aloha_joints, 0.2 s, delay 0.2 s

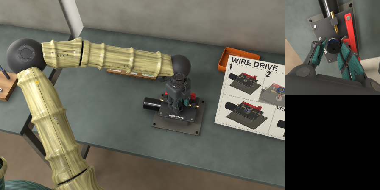R joints 125 -19 -71 122 63 -68 54, 498 -544 966, -1 0 -100, 56 -83 0, 41. Torso joints 529. Base. Camera -187 -439 2084, 56 2 -83, -10 -99 -10
[2.190, -0.324, -1.236, 2.129, 1.095, -1.188, 0.938, 0.37, 0.529, 0.000, 0.000, 0.000]

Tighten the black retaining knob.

[2.319, -0.275, -1.113, 2.127, 0.996, -1.069, 0.187, 0.36, 0.529, 0.000, 0.000, 0.001]
